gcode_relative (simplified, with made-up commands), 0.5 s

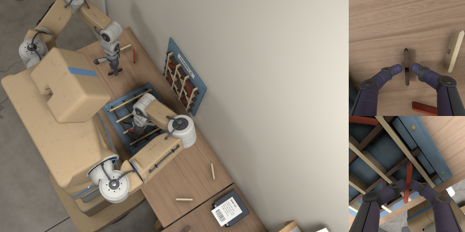R 252 -45 922, -9 5 -99, -67 -74 2, 2, tips 0 -8 145, 0 10 146. L 328 300 894, 0 0 -100, 13 99 0, 15, tips 0 16 146, 0 -16 146. Base. Camera -19 -474 2444, 28 25 -93, 83 -55 10

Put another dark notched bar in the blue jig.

T1 G91 G1 X0.3 Y-0.8 Z-7.3 A-2.2 B-2.0 C0.1 S0.0
T2 G91 G1 X0.1 Y-0.2 Z-5.5 A0.0 B0.0 C0.0 S15.2
